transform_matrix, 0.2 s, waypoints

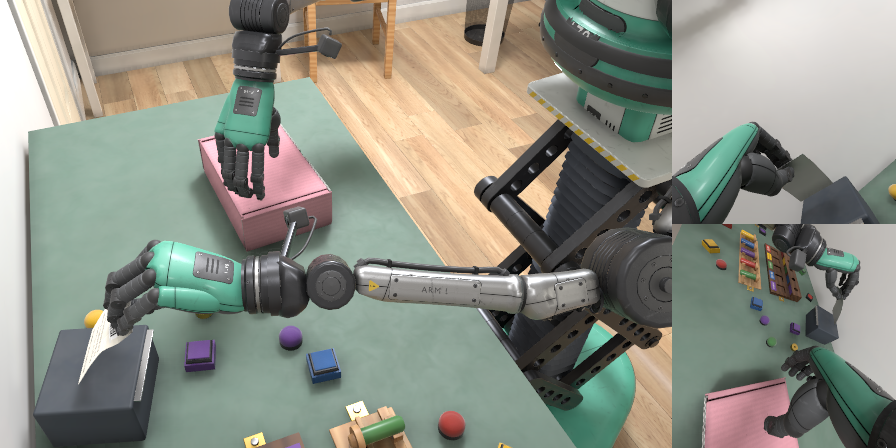R 538 -112 934, -10 -14 -99, 57 80 -17, 70, tips 15 5 124, 21 89 125, 4 89 125, -13 89 122, -27 88 109. L 757 120 983, 76 -24 -60, -58 18 -80, 0, tips 16 -39 124, 21 -50 125, 4 -51 125, -12 -48 121, -27 -49 109. Base. Camera 697 592 1482, -26 -69 -68, -93 36 0
right matrix: -0.814 0.573 -0.095 0.538 0.581 0.802 -0.137 -0.112 -0.002 -0.167 -0.986 0.934; gripper: 0.070; thumb: 0.015 0.005 0.124; index: 0.021 0.089 0.125; middle: 0.004 0.089 0.125; ring: -0.013 0.089 0.122; little: -0.027 0.088 0.109
left matrix: -0.295 -0.577 0.762 0.757 -0.956 0.177 -0.236 0.120 0.001 -0.798 -0.603 0.983; gripper: 0.000; thumb: 0.016 -0.039 0.124; index: 0.021 -0.050 0.125; middle: 0.004 -0.051 0.125; ring: -0.012 -0.048 0.121; little: -0.027 -0.049 0.109
base: 0.000 0.000 0.000

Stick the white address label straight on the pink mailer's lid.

right matrix: -0.814 0.573 -0.095 0.538 0.581 0.802 -0.137 -0.112 -0.003 -0.167 -0.986 0.934; thumb: 0.015 0.004 0.124; index: 0.021 0.090 0.125; ring: -0.013 0.090 0.122; little: -0.028 0.092 0.108
left matrix: -0.303 -0.660 0.688 0.738 -0.953 0.209 -0.219 0.126 0.001 -0.722 -0.692 1.002; thumb: 0.016 -0.046 0.121; index: 0.021 -0.046 0.123; middle: 0.005 -0.048 0.124
base: 0.000 0.001 0.000
